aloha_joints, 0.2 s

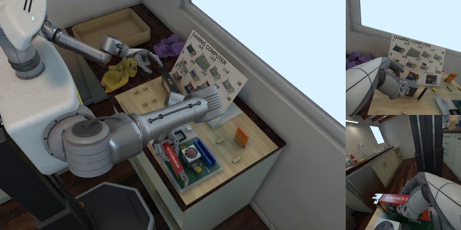R joints 77 10 -124 67 -59 92 85, 382 -125 110, -2 -77 -63, -100 7 -5, 23, tips 15 29 134, 24 69 136, 6 69 135, -11 68 131. L joints 4 71 -45 112 7 -6 111, 530 302 185, 13 -75 -64, -99 -17 0, 51, tips 17 -42 133, 24 -109 135, 6 -109 136, -11 -46 60. Torso joints 886. Base. Camera 81 -602 1133, 33 51 -79, 84 -53 0
[0.068, 1.231, -0.779, 1.953, 0.122, -0.109, 1.946, 0.49, 0.017, -0.042, 0.133, 0.024, -0.109, 0.135, 0.006, -0.109, 0.136, -0.011, -0.046, 0.060, 1.346, 0.180, -2.167, 1.171, -1.022, 1.601, 1.478, 0.23, 0.015, 0.029, 0.134, 0.024, 0.069, 0.136, 0.006, 0.069, 0.135, -0.011, 0.068, 0.131, 0.886, 0.000, 0.000, 0.000]

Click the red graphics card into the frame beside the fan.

[0.068, 1.231, -0.778, 1.953, 0.122, -0.109, 1.946, 0.49, 0.017, -0.042, 0.133, 0.024, -0.108, 0.135, 0.006, -0.108, 0.136, -0.011, -0.046, 0.060, 1.336, 0.161, -2.176, 1.138, -1.013, 1.637, 1.454, 0.08, 0.020, 0.077, 0.109, 0.021, 0.038, 0.122, 0.006, 0.055, 0.129, -0.011, 0.063, 0.130, 0.886, 0.000, 0.000, 0.000]
